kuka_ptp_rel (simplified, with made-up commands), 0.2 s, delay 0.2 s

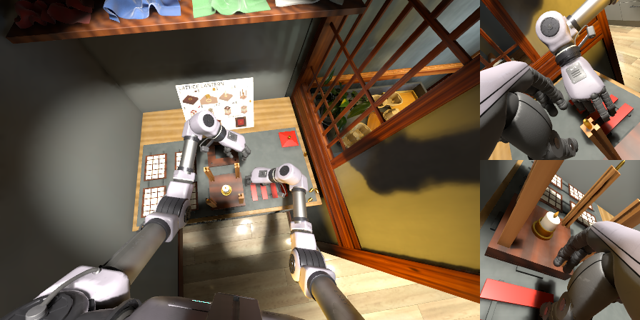R joints 9 -1 70 -140 80 85, 422 -48 116, 1 6 -100, 4 100 6, 50, tips 15 14 124, 23 79 126, 5 79 126, -11 40 66, -27 38 59. L joints 27 0 72 -136 102 101, 490 55 274, -12 -10 -99, 0 100 -10, 39, tips 15 -20 124, 23 -74 126, 5 -73 125, -11 -41 64, -27 -38 57. Torso joints 712. Base. Camera 215 7 949, 36 5 -93, 13 -99 0

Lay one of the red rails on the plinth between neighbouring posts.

R: PTP_REL {A1 0.67, A2 -0.15, A3 -3.99, A4 -0.66, A5 -1.08, A6 -4.16}
R: GRIP(50.3)
L: PTP_REL {A1 -0.56, A2 0.12, A3 1.98, A4 0.71, A5 0.25, A6 -15.36}
L: GRIP(38.6)
